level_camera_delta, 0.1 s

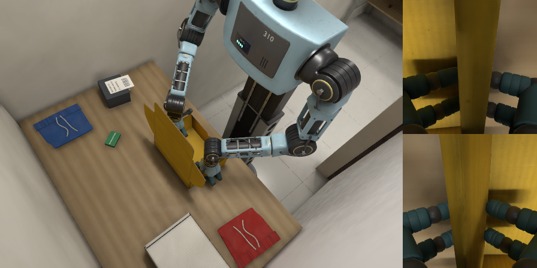R 8 1112 645, 0 100 1, 61 1 -79, 22, tips 19 -16 109, 19 23 109, -19 23 109, -19 -17 109. L 166 1120 445, 6 99 -8, 61 -10 -78, 4, tips 19 5 107, 19 -15 106, -19 -15 106, -19 5 106. Base. Camera 1129, 11 86 50, 99 -12 0

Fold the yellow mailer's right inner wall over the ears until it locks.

R500500500500500500496t500504500i500500500m500500500r500504500 L501506500500500499496t500498499i500503500m500502500r500496499 B500500500
